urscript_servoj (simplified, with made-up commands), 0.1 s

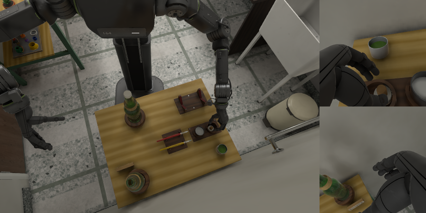R joints 80 64 -65 112 78 -65 99, 548 -188 422, 11 75 -66, 84 -42 -34, 81, tips 13 -10 103, 18 89 104, 3 90 105, -11 90 102, -24 88 86. L joints -20 49 2 95 36 -31 58, 441 437 55, 28 -37 -88, -79 -61 0, 31, tips 13 -18 104, 20 -61 105, 5 -61 105, -8 -34 56, -18 -33 50. Torso joints 819. Base. Camera 692 121 998, -36 3 -93, 3 100 2
right: servoj([1.3940, 1.1117, -1.1425, 1.9619, 1.3649, -1.1300, 1.7262])
right: rq_move(0)
right: set_thumb([0.013, -0.010, 0.103])
right: set_index([0.018, 0.089, 0.104])
right: set_middle([0.003, 0.090, 0.105])
right: set_ring([-0.011, 0.090, 0.102])
right: set_little([-0.024, 0.088, 0.086])
left: servoj([-0.3489, 0.8602, 0.0301, 1.6616, 0.6344, -0.5347, 1.0167])
left: rq_move(158)
left: set_thumb([0.013, -0.018, 0.104])
left: set_index([0.020, -0.061, 0.105])
left: set_middle([0.005, -0.061, 0.105])
left: set_ring([-0.008, -0.034, 0.056])
left: set_little([-0.018, -0.033, 0.050])
set_torso([0.819])
set_base([0.000, 0.000, 0.0000])

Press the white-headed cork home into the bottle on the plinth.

right: servoj([1.3939, 1.1123, -1.1423, 1.9628, 1.3651, -1.1297, 1.7263])
left: servoj([-0.3164, 0.8307, -0.0042, 1.6121, 0.6203, -0.5060, 0.9968])
left: rq_move(171)
left: set_thumb([0.013, -0.020, 0.104])
left: set_index([0.020, -0.060, 0.105])
left: set_middle([0.005, -0.060, 0.105])
left: set_ring([-0.008, -0.034, 0.055])
left: set_little([-0.018, -0.033, 0.051])
